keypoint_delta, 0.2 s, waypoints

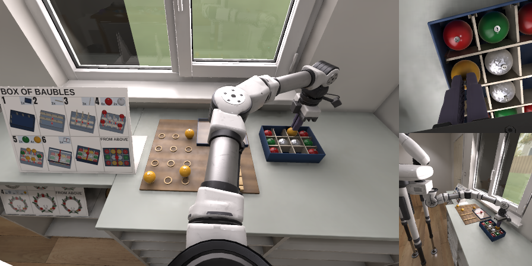R 385 486 521, 0 100 0, -3 0 -100, 5. Base. Head 16 45. Camera 559, 0 71 71, 100 0 0

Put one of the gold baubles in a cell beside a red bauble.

R500514500500500505500500496 B500500500
